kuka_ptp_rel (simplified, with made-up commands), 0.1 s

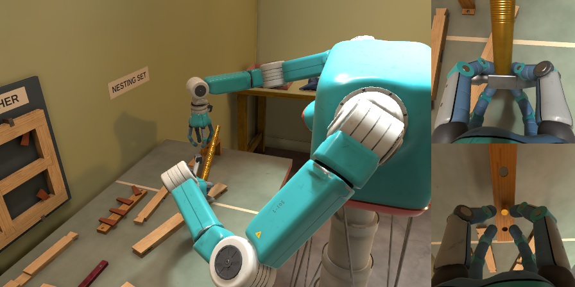R joints 65 31 -57 65 69 -89 -90, 559 -194 906, -1 0 -100, -67 74 0, 29, tips 0 -21 123, 21 0 123, 0 21 123, -21 0 124. L joints 30 34 -37 99 -108 65 -91, 441 97 881, 10 -68 -73, -70 -57 43, 28, tips 0 21 122, 21 0 121, 0 -21 121, -21 0 121. Torso joints 509. Base. Camera 70 853 1482, 34 -83 -45, -93 -36 -4

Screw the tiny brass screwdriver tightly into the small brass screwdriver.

R: PTP_REL {A1 0.00, A2 -0.07, A3 -0.02, A4 -0.02, A5 -0.02, A6 0.02, A7 0.05}
R: GRIP(28.4)
L: GRIP(13.1)
L: SET_ring({ring_x 0.0, ring_y 0.0, ring_z 1.0})
